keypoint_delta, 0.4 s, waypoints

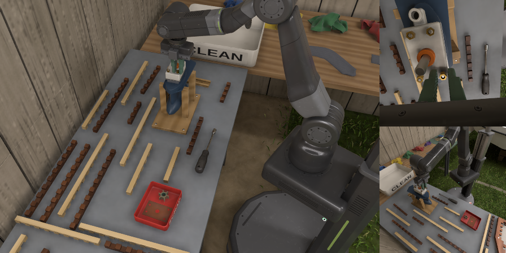R -42 852 1055, 0 100 0, 94 0 -35, 16. Base. Camera 1115, 0 74 67, 100 0 0

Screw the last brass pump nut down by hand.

R500499500503501467497501532
